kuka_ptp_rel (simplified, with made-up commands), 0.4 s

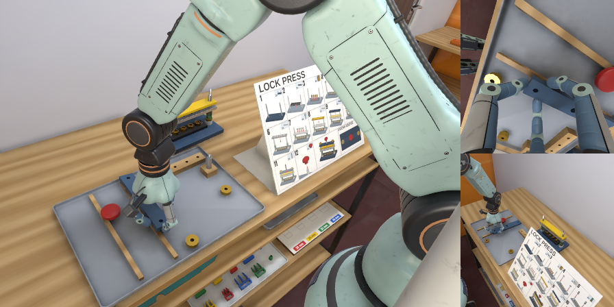R joints -30 36 110 1 32 27, 386 242 36, -6 2 -100, 100 3 -6, 37, tips 0 -24 145, 22 14 146, -25 14 146. Torso joints 309. Base. Camera -29 428 612, 57 -52 -64, -61 -79 9

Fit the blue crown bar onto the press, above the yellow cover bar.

PTP_REL {A1 -1.21, A2 0.52, A3 -1.85, A4 -3.83, A5 3.31, A6 4.33}
GRIP(22.1)
SET_middle({middle_x 0.1, middle_y 1.0, middle_z -0.2})
